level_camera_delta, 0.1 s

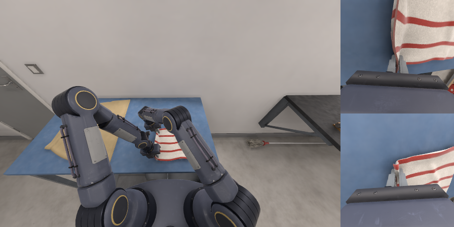R -95 739 468, 26 96 0, 96 -26 1, 8. L -91 739 285, 27 96 0, 96 -27 1, 8. Base. Camera 959, 0 75 66, 100 0 0

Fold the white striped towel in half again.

R508485500500500500496 L507485499500500500498 B500500500
